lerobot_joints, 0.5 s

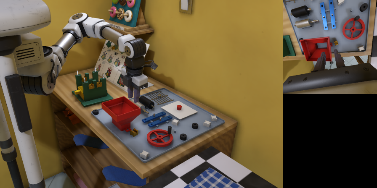R joints -36 109 81 130 74 93 -92, 557 -157 184, 8 15 -99, -4 -99 -15, 28. Torso joints 626. Base. Camera -77 -887 693, 61 65 -46, 73 -68 1
{"j1.pos": -35.9, "j2.pos": 108.8, "j3.pos": 81.3, "j4.pos": 130.1, "j5.pos": 74.0, "j6.pos": 93.3, "j7.pos": -92.4, "grip.pos": 25, "t1.pos": 625.9, "forward.pos": 0.0, "left.pos": 0.0, "turn_left.pos": 0.0}

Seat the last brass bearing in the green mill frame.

{"j1.pos": -22.1, "j2.pos": 105.0, "j3.pos": 99.0, "j4.pos": 123.2, "j5.pos": 78.1, "j6.pos": 91.1, "j7.pos": -103.6, "grip.pos": 25, "t1.pos": 626.3, "forward.pos": 0.1, "left.pos": 0.0, "turn_left.pos": 0.0}
